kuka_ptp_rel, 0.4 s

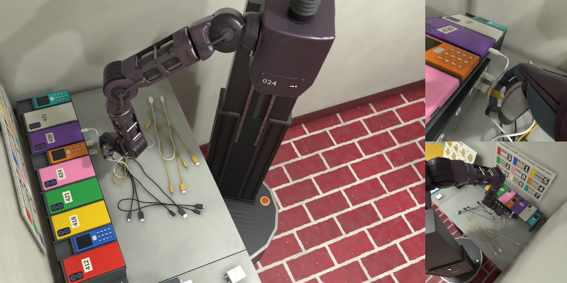R joints 32 58 -116 76 44 -59 -139, 144 -495 61, 20 -36 -91, -87 -48 0, 6, tips 15 26 90, 16 51 91, 5 38 53, -8 36 47, -18 35 43. Torso joints 929. Base. Camera 910 -199 1450, -54 4 -84, -12 98 12

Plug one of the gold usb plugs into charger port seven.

PTP_REL {A1 0.37, A2 -0.32, A3 -0.01, A4 -0.94, A5 -0.17, A6 -0.14, A7 -0.90}
GRIP(0.0)
